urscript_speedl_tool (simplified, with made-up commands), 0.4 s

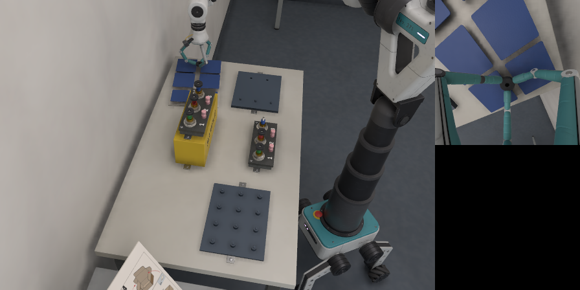R -64 1051 1418, 0 100 0, -39 0 92, 24, tips 0 -18 167, 16 9 167, -17 9 167. Base. Camera 1063, 1 74 67, 100 -2 0

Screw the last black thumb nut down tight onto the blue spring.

speedl(in_tool([-0.023, -0.204, -0.063, -0.01, 0.01, -1.08]), a=5)
rq_move(242)
set_thumb([0.000, 0.000, 0.000])
set_index([0.000, 0.000, 0.000])
set_middle([0.003, -0.001, -0.003])
set_base([0.000, 0.000, 0.000])
